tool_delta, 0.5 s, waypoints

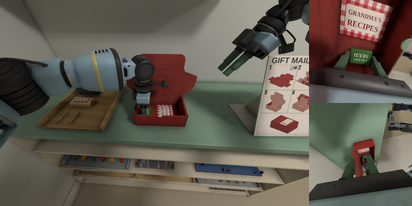R 251 155 365, -50 86 1, -4 -1 -100, 34. L -41 352 351, 1 100 -1, -3 -1 -100, 61. Base. Camera 379, 0 65 76, 100 0 0

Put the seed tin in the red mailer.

R500500501500500500500 L500500510500500500494 B500500500
